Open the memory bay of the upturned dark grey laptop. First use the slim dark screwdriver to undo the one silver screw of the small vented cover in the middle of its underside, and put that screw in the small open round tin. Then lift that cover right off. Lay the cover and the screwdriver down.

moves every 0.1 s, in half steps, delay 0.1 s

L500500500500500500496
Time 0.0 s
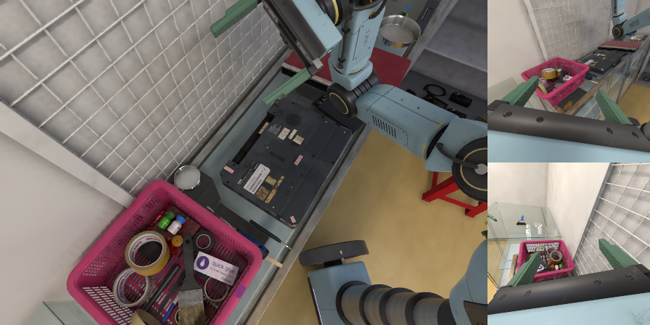C564 R496574319418525448443458570110e562632355 L495626186477523595592536514110e572653128

L502504512500496498500
L508510531497492494491
L513516557494486489500
L517522578491480483492
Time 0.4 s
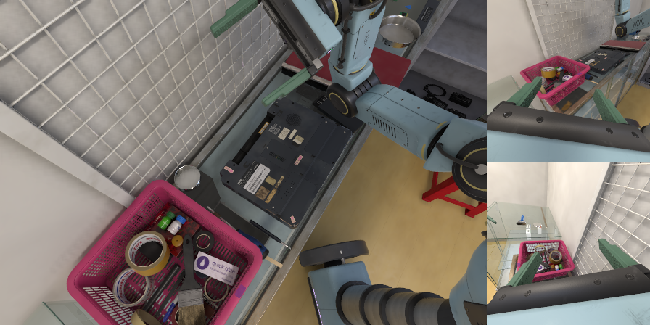C564 R496574319418525448443458570110e562632355 L497628192472526592593533518099e573655129

L521528590488478482500
L521528592488478482492e497518527
L521528592488476482500e489518539
L521528592490476481492e482516546
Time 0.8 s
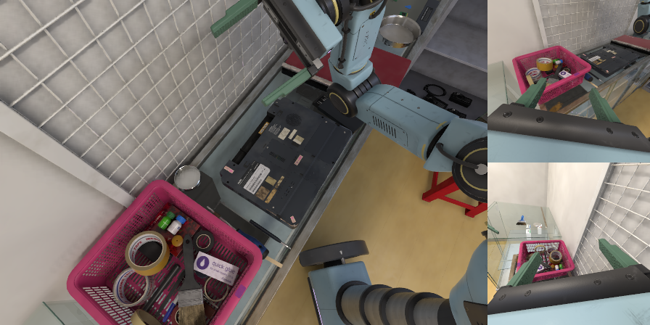C564 R496574319418525448443458570110e562632355 L501634211462538584592523532083e573658134

L521528592490476481500e478514555
L521528590488476480492e472514568
L521528590488476480500
L523528589488476482492
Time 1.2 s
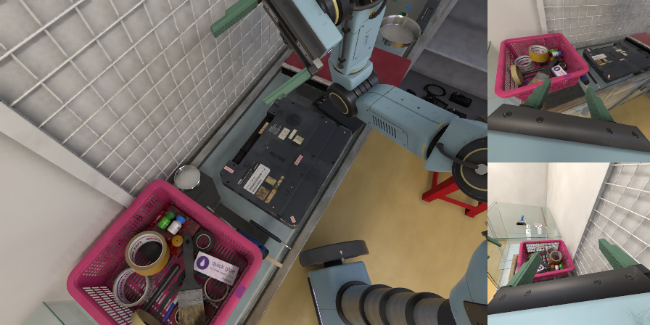C564 R496574319418525448443458570110e562632355 L506640231454551573588513546067e568661148

L523528589488476482500
L523526589488476482492
L523528591488476480500
L523528591488476480491e477486592
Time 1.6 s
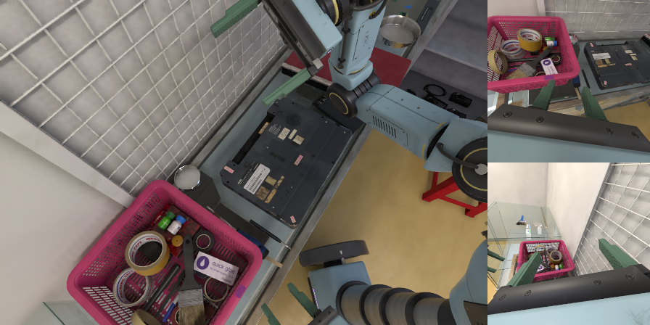C564 R496574319418525448443458570110e562632355 L512646251450563560580506560051e563662168

L523532589488476482500e465466572
L520536586488476482494e454452559
L512550577488474480500e455448551
L504568564488474480496e464450545
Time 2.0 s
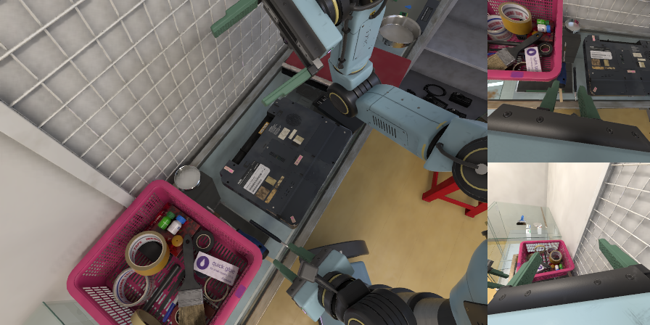C564 R496574319418525448443458570110e562632355 L516654269450575544568502573036e555653182

L497570549490478481500e474458533
L493558530493484487500e482470524
L495536515496492491500e490484512
L497514505e495494505
